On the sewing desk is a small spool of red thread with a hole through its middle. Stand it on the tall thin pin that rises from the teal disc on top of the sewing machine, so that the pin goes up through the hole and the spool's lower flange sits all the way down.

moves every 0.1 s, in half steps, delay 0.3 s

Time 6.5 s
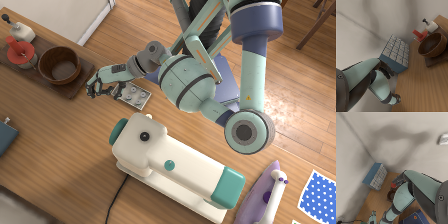C570 R457565420503566425413538530096t515488623i521606624m504606625r487607622e461566516 L464702335469585458595531492054t515488624i524419625m506419625r490460567e556646292

L589560504488516479500
L585554498491516478500
L566544492494512479500
L545536489498508479500
L522526491503504484500
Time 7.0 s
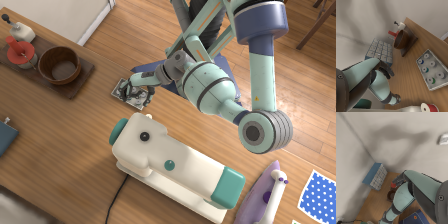C570 R458565420503566425413538530096t515488623i521606624m504606625r487607622e461566516 L486719337475584451595513473054t515488624i524419625m506419625r490460567e565645292

L510518492502502489500
hold
hold
hold
hold
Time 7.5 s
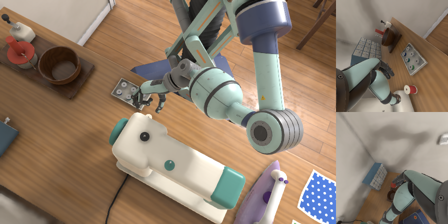C570 R457565420503566425413538530096t515488623i521606624m504606625r487607622e461566516 L493726335484586452595500469054t515488624i524419625m506419625r490460567e567642291

hold
L505500502
hold
hold
L504502500t500499500
